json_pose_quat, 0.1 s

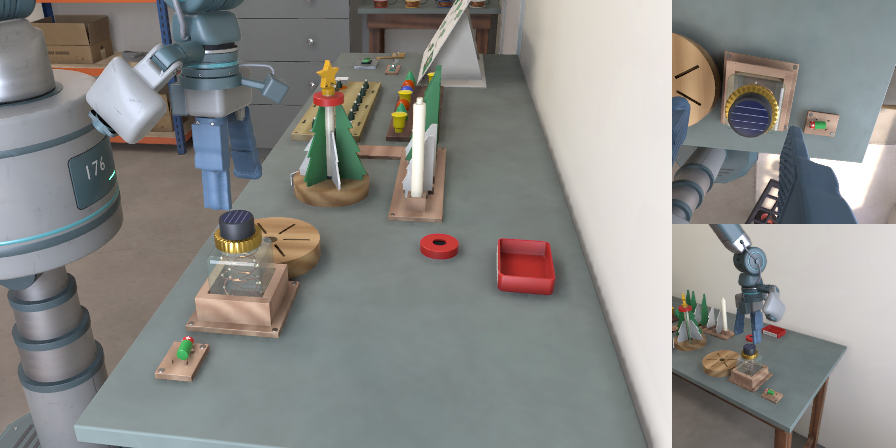R 478 -293 178, -1 -8 -100, -16 -98 8, 74. Base. Camera 721 -983 500, -13 88 -45, 99 14 -3
{"arm": {"position": [0.478, -0.293, 0.178], "rotation": [0.042, 0.996, -0.079, -0.003], "gripper": 0.074}, "base": [0.000, 0.000, 0.000]}

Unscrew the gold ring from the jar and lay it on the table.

{"arm": {"position": [0.478, -0.294, 0.174], "rotation": [0.042, 0.996, -0.079, -0.004]}}
